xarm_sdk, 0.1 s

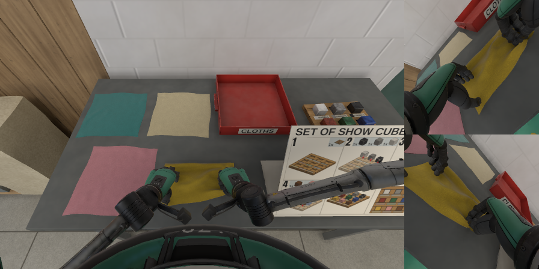R 289 -76 15, 3 0 -100, 96 26 3, 0, tips 15 49 120, 22 55 125, 4 54 125, -12 50 122, -28 52 109. L 285 100 20, 7 0 -100, -97 25 -7, 54, tips 15 -12 125, 21 -81 125, 4 -82 125, -12 -82 122, -28 -84 109. Base. Head 0 54. Camera 79 0 621, 58 0 -82, 0 -100 0
right.set_servo_cartesian([288.8, -75.9, 15.5, 178.2, 0.6, 105.2])
right.set_gripper_position(0)
right.move_thumb(15.3, 48.9, 120.5)
right.move_index(22.4, 54.7, 125.1)
right.move_middle(3.8, 54.4, 124.9)
right.move_ring(-12.4, 50.1, 121.9)
right.move_little(-27.8, 52.0, 109.4)
left.set_servo_cartesian([285.5, 100.0, 20.1, -176.2, 0.8, -104.2])
left.set_gripper_position(482)
left.move_thumb(15.1, -11.9, 124.5)
left.move_index(20.8, -81.1, 125.5)
left.move_middle(4.0, -81.6, 125.2)
left.move_ring(-12.4, -81.6, 122.0)
left.move_little(-27.7, -84.1, 109.1)
base.move(0.0, 0.0, 0.0)
head.move(0.0, 54.0)

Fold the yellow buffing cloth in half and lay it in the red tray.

right.set_servo_cartesian([288.9, -76.0, 14.6, 178.2, 0.6, 105.2])
right.move_thumb(18.4, 65.1, 112.0)
right.move_index(20.2, 41.0, 119.1)
right.move_middle(4.1, 47.9, 121.7)
right.move_ring(-12.4, 50.5, 121.8)
right.move_little(-27.6, 52.7, 109.4)
left.set_servo_cartesian([286.4, 100.0, 15.9, -176.7, 0.6, -104.2])
left.set_gripper_position(486)
left.move_thumb(15.3, -11.3, 124.8)
left.move_index(20.8, -81.3, 125.5)
left.move_middle(4.1, -81.8, 125.9)
left.move_ring(-12.3, -81.8, 122.0)
left.move_little(-27.5, -83.8, 108.9)
head.move(-0.2, 53.9)
